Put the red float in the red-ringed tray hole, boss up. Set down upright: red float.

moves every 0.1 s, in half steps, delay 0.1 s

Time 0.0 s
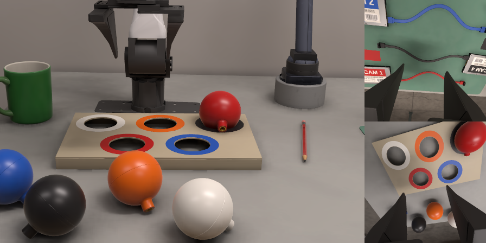C521 R488554456501600503600499498075 L635564417499600500600501499075

hold
R516506509504500500500
R541516522512498501500
R564524535520496501500
R578528542522496501500
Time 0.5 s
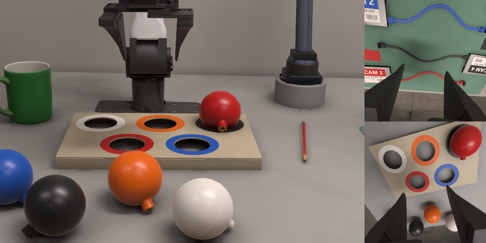C521 R495556459501600508600499500075 L635564417499600500600501498075

R580532544526496501500
R580536546532496502500
R576538538534498502500
R573540526530498500500
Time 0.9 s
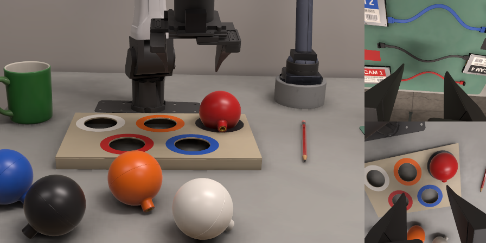C521 R510562466499597526600500503075 L635564417499600500600501499075

R565538519524498499500
R553532517518498499500
R535522514512500501500
R518514507
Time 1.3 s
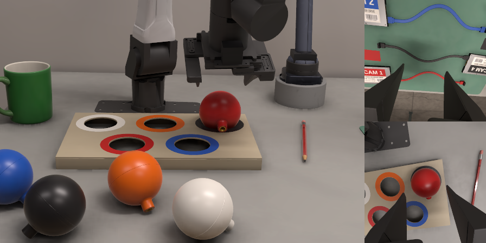C521 R519567469499593537600500505075 L635564417499600500600501499075

hold
hold
R504510502
R500524506512502503500
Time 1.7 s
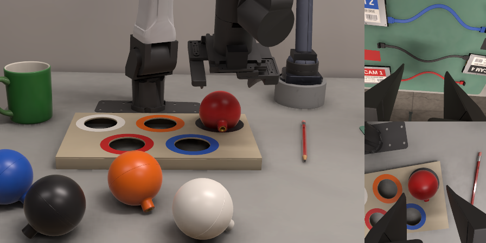C521 R520568469498593538600500505075 L635564417499600500600501498075

R494538510524502505500
R491550514534502506500
R493550514534502502500
R497546512530502500500
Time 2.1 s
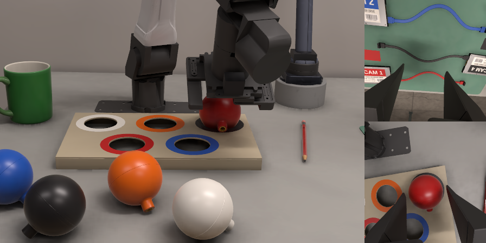C521 R518575471495584554600503504075 L635564417499600500600501499075

R499538510524502499500
R500528506518502501500
R500518504
R502512502506500498500
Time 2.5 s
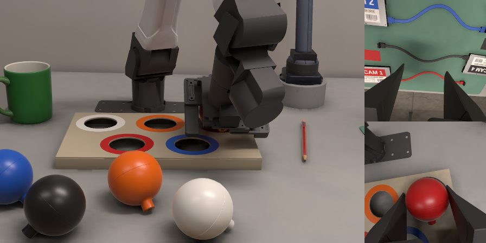C521 R518580472494577564600504504075 L635564417499600500600501499075

R502508500
hold
R502504498500502498492
hold
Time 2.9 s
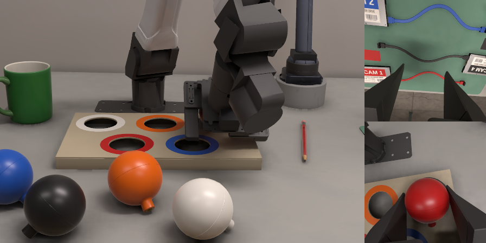C521 R518580473494576564600504504073 L635564417499600500600501498075

hold
R502504498500500498497
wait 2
R496492494486502499500
R489480489470504500500
R481472483460504500500
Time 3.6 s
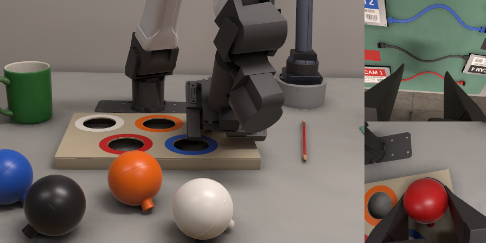C521 R517580472494579561600504504069 L635564417499600500600501499075

R475472479460504500500
R467478476464504500500
R459484474464504500500
R451488472464504502500
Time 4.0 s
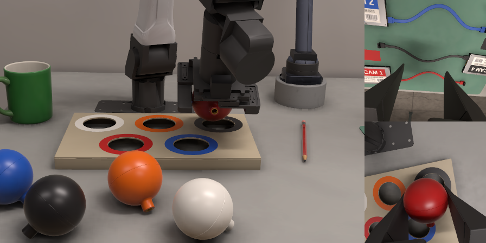C521 R513575468496592539600504500069 L635564417499600500600501498075

R447490469464504502500
R444496465464504502500
R440500463464502500500
R440504463464502502500
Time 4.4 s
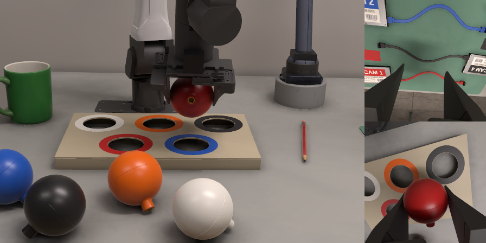C521 R503574461497599516600504496069 L635564417499600500600501499075

R440506465464504502500
R442508465464504502500
R442508467464504502500
R446510467464502502500
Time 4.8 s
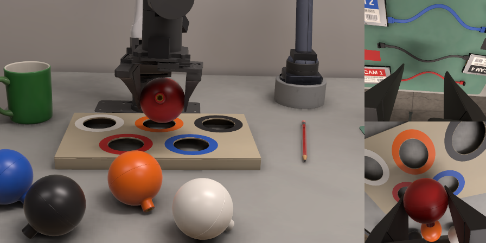C521 R492575453497600492600503492069 L635564417499600500600501499075

R450510467464502500500
R455512470464504500500
R463512474466504500500
R479508485478502501500
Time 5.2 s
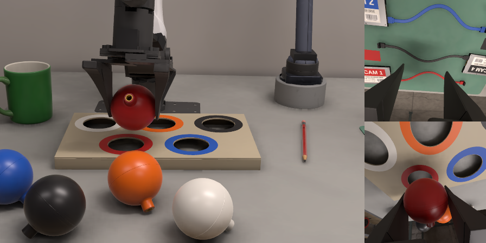C521 R483578447496595469599501489069 L635564417499600500600501499075

hold
R500500498
hold
R502504498494498498500
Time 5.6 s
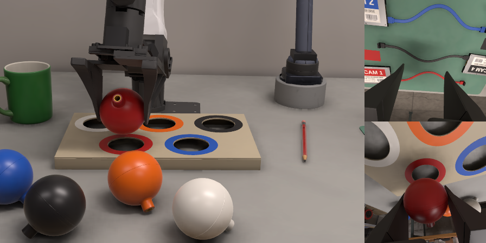C521 R481578446495593463599501488069 L635564417499600500600501498075

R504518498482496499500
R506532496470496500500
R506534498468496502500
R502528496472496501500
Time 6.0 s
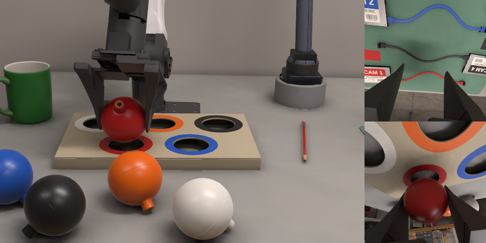C521 R482583446495586450599500489069 L635564417499600500600501499075

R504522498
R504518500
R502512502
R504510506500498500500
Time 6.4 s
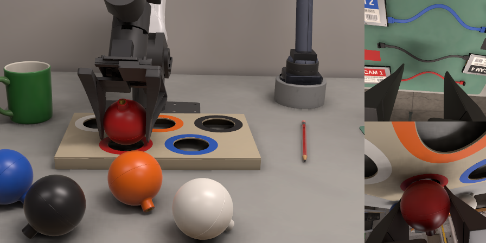C521 R482586445495582444599499490066 L635564417499600500600501498075

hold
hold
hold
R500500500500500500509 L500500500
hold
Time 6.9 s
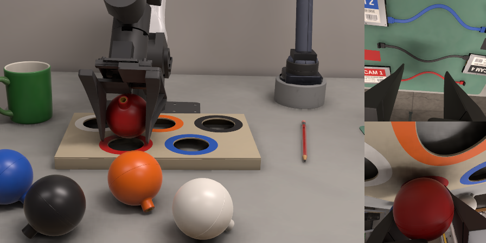C521 R482586445495582444599499490074 L635564417499600500600501498075

hold
hold
hold
hold
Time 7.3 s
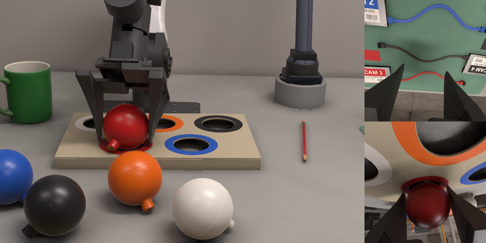C521 R482586445495582444599499490075 L635564417499600500600501498075

hold
R500496502514500499500
R502494506528500497500
R502490504536500496500
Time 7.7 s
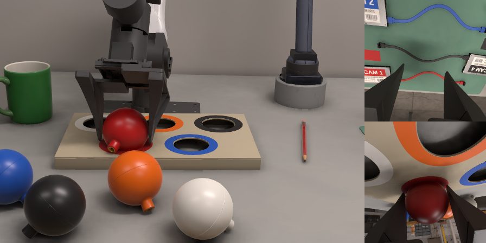C521 R482586446496587451599499490075 L635564417499600500600501498075

R500486502536500496500
R500488500534500498500
R502490500534500498500
R500494500534500498500
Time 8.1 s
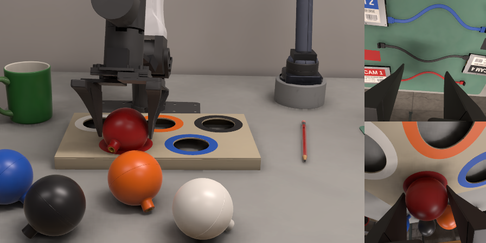C521 R482584447498597474599500490075 L635564417499600500600501498075

R498494500534500498500
R498494500534500498500
R500492500536500498500
R500494500536498498500
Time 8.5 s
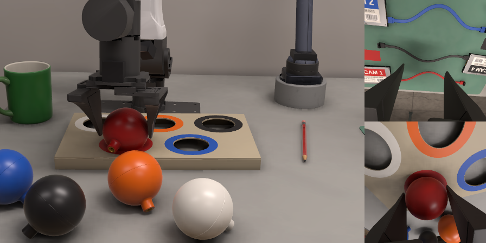C521 R482583448500600498599500489075 L635564417499600500600501498075

R500494500536500498500
R498494500534500498500
R498494498534500498500
R498496498534498498500
